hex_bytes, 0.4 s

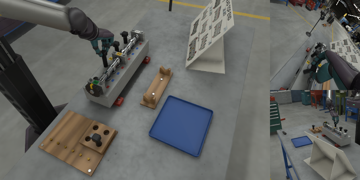R -163 523 664, 1 100 0, 44 -1 90, 20, tips 15 28 124, 24 64 125, 7 64 125, -10 43 56, -22 42 51. Base. Camera 1568, -4 76 65, 100 5 0

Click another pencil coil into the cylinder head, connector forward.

8027FC88B800800800F058008008008008008007F47FB7F6800800800800800800800800800
